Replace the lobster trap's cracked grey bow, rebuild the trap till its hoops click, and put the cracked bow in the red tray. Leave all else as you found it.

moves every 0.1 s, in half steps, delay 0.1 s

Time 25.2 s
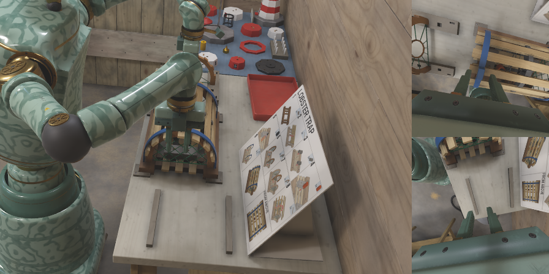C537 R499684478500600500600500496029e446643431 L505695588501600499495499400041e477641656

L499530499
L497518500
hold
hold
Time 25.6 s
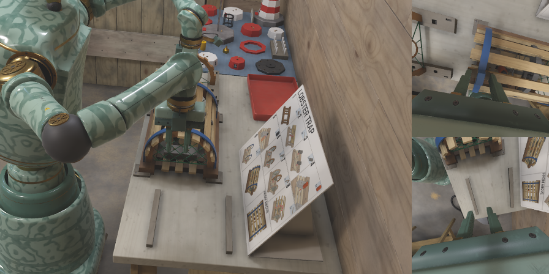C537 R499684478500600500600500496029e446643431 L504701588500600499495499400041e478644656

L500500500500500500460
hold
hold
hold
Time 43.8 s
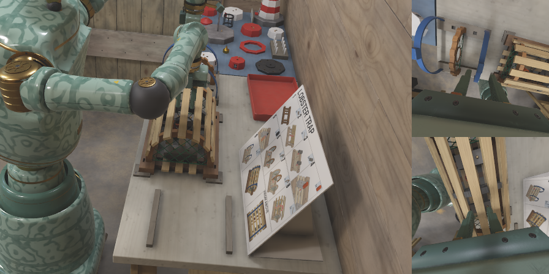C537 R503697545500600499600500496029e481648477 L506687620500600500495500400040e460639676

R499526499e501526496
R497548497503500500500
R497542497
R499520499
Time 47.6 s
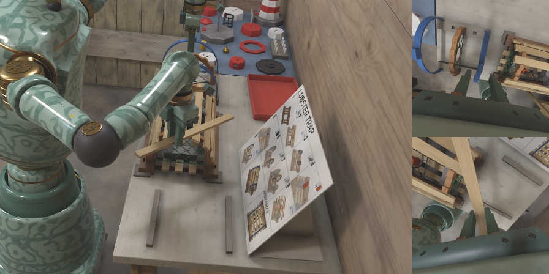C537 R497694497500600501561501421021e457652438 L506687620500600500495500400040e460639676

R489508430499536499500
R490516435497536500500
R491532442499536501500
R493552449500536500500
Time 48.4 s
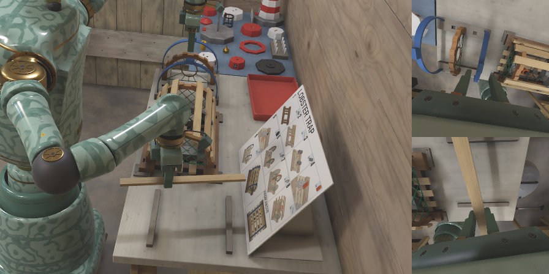C537 R494711474500600500513500401021e440661426 L506686620500600500495500400040e460639676

R497586494499522499500
R499566496499514499500
R499546499501508499500
R499534499
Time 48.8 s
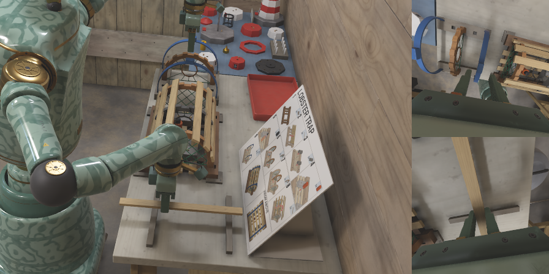C537 R494729473500600500497500400021e439669426 L506687620500600500495500400040e460639676

R500528500
R499526501
R499516501
hold
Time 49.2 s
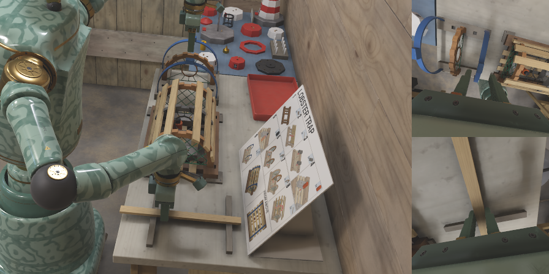C537 R494736473500600500495500400021e439671427 L506687620500600500495500400040e460639676

hold
hold
R500500500
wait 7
R500500500500500500511
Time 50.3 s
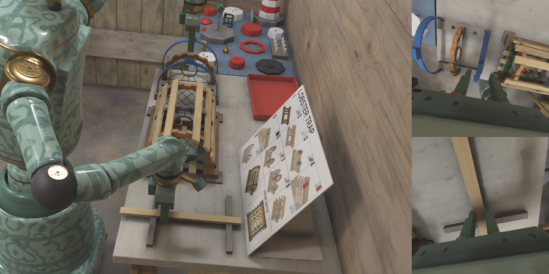C537 R494736473500600500495500400021e439671427 L506687620500600500495500400040e460639676

hold
hold
hold
R497492500
R497474500
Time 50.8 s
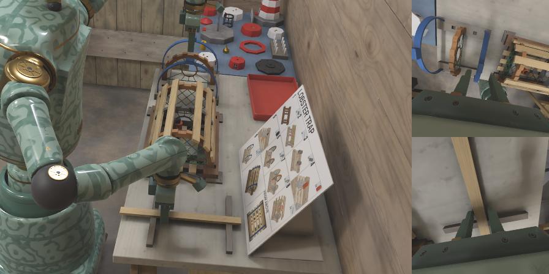C537 R494737473500600500495500400032e439672427 L506687620500600500495500400040e460639676

R500452503500496500500
R501428510503486500500
R505408517506476500500
R507396521508468500500
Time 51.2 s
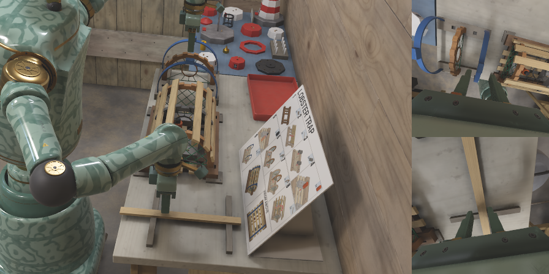C537 R494725474501600502502502400032e439668426 L506687620500600500495500400040e460639676

R508396526510466502500
R509402533508466503500
R512414541508464503500
R516434551510462504500
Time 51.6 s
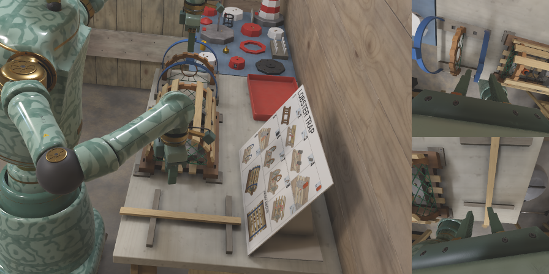C537 R496704480499600508526508404032e443661427 L506687620500600500495500400040e460639676

R519452560510464504500
R523468567510464504500
R525480573510464504497
R525490578508464506500
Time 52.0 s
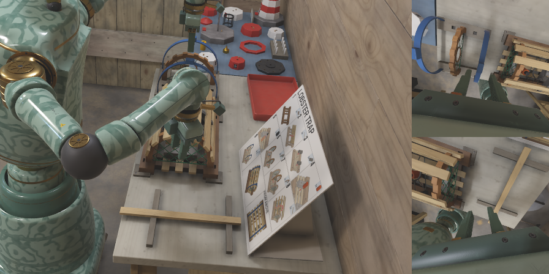C537 R501695493492599513550515415032e453656434 L506687620500600500495500400040e460639676

R527494580507464504500
R528496581507464504500
R527496580508464506500
R527496580508464506500
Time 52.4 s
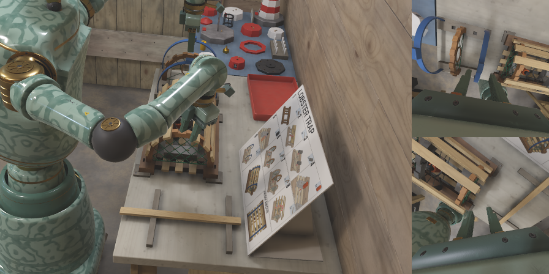C537 R506694509484598515570522432029e466654447 L506687620500600500495500400040e460639676

R527496580507464507500
R527496580507464507500
R527496580506464506500
R527496580506464506500
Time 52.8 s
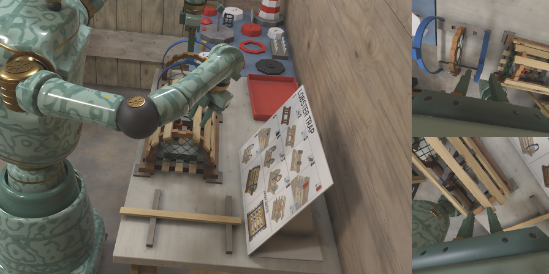C537 R512693526474596514584530454029e476652463 L506687620500600500495500400040e460639676

R527498577504464507500
R524498571503464509500
R520502561503466509500
R505512537504466507500
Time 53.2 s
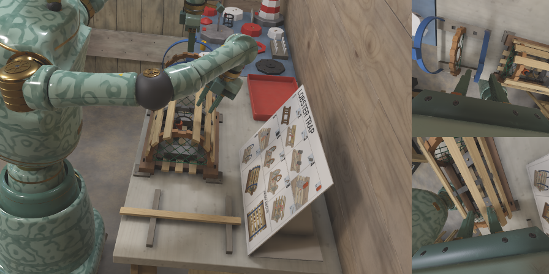C537 R518693541465593508591536478029e483647486 L506687620500600500495500400040e460639676

R493524513503470506500
R486530500501480504500
R487528498500488503500
R492516500
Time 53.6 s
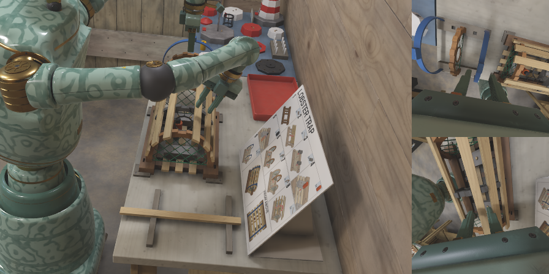C537 R516698545459591503591541495029e483648496 L506687620500600500495500400040e460639676

hold
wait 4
R499498499
hold
hold
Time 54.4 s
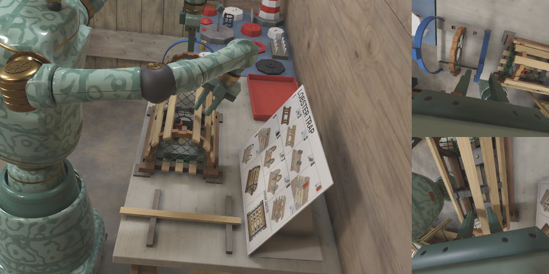C537 R516699545459591502591541496029e483649496 L506687620500600500495500400040e460639676

R496502499
R486524500499500499500
R479542501
R483538500
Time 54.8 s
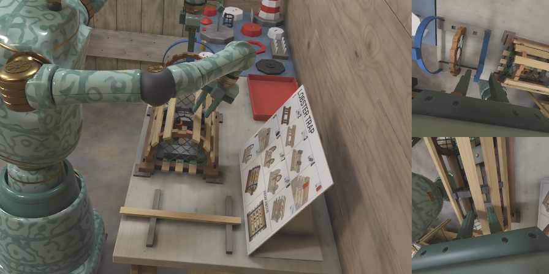C537 R514702545460591502591540496029e484650495 L506687620500600500495500400040e460639676

R490518498
R494506500
hold
hold
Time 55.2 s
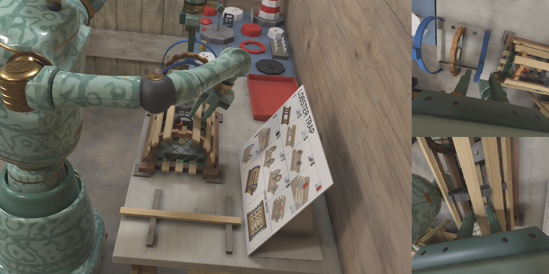C537 R512706545460592502591540496029e484653492 L506687620500600500495500400040e460639676

R500498500501500499471
hold
hold
hold
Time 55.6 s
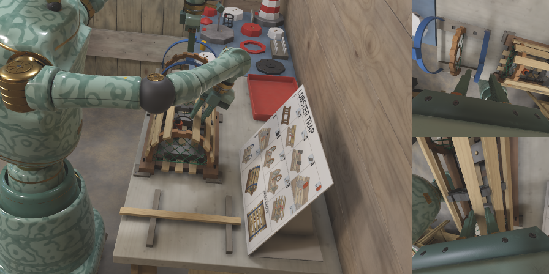C537 R512706545460592502592540496021e484654492 L506687620500600500495500400040e460639676

R500496500
R504486499
R507470499
R506450500
R503436500
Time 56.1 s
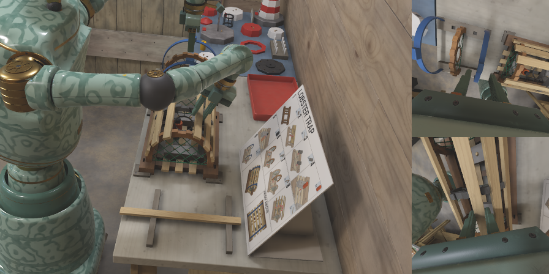C537 R514702544460592502592540496021e484652492 L506687620500600500495500400040e460639676

R500438500
R497452500
R497474500
R500490500
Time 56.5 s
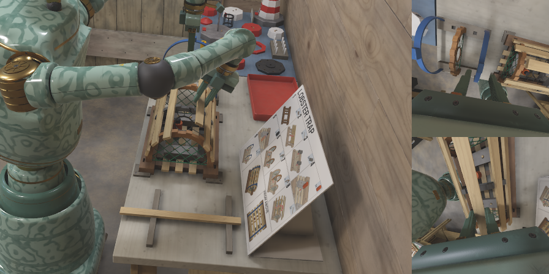C537 R514691545461592502592540496021e483644494 L506687620500600500495500400040e460639676

hold
hold
R493500476499510499500
R487502449499522496500e495518419
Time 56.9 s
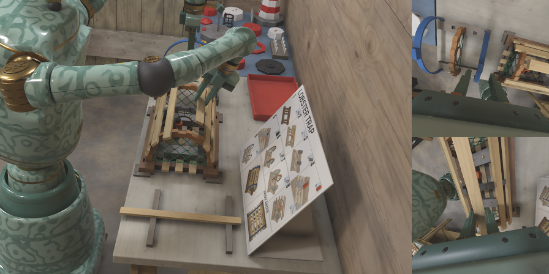C537 R514691544460592502592540496021e483643494 L506687620500600500495500400040e460639676

R482502426499530493500
R479502415499534490500
R479502412497536491500
R478502410496538493500
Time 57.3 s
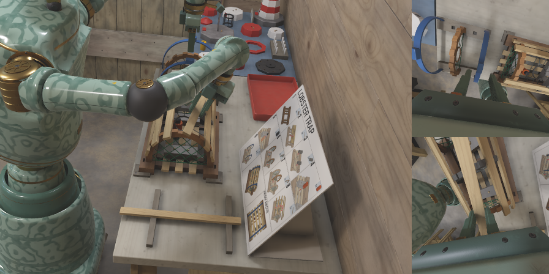C537 R510691529468594509591534475021e480647474 L506687620500600500495500400040e460638676

R478504410496538493500
R479504409496536493500
R478504408496536493500
R478502408494536494500
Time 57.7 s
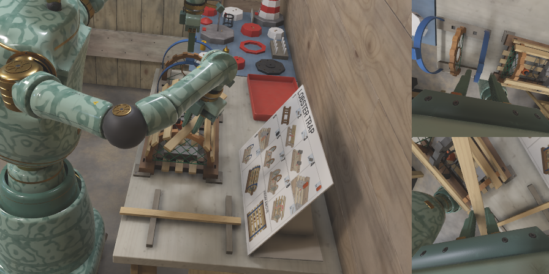C537 R506692510477596515582528451021e471650453 L506687620500600500495500400040e460639676

R478502408494536494500
R479502409493536493500
R479504409492536494500
R479504409492536494500
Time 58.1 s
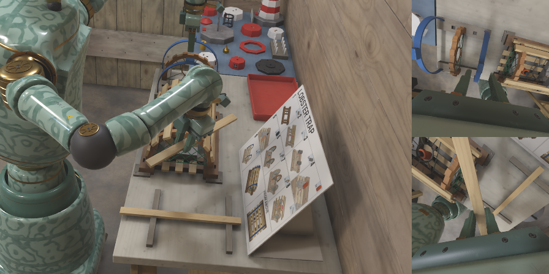C537 R502693491486598516568521429021e457652438 L506687620500600500495500400040e460639676

R478502408493538496500
R478502408490538496500
R478506408490536496500
R481512411490536496500
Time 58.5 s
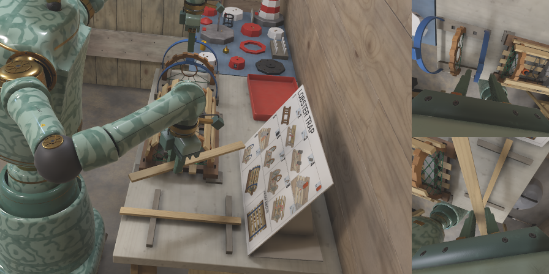C537 R497694472494599513547514413021e443653427 L506687620500600500495500400040e460639676

R482528420492536497500
R483548433490536498500
R487574452490534498500
R494594467490532498500
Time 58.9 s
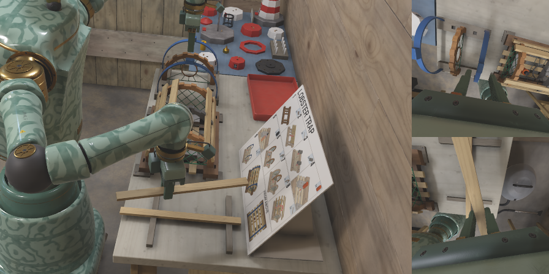C537 R494702456498600508522508403021e431656422 L506687620500600500495500400040e460638676

R496606479490530498500
R496604484490528498500
R496588490493522498500
R496570493496516499500
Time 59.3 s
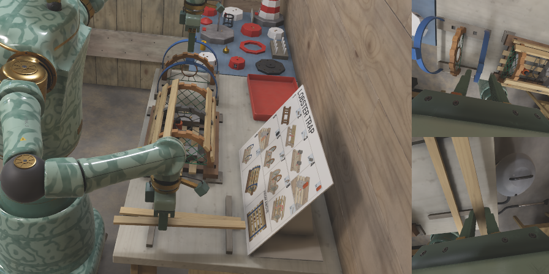C537 R493723451499600501501501400021e428661421 L506687620500600500495500400040e460638676

R497550497
R500536500499504499500
R500530500
R499526501
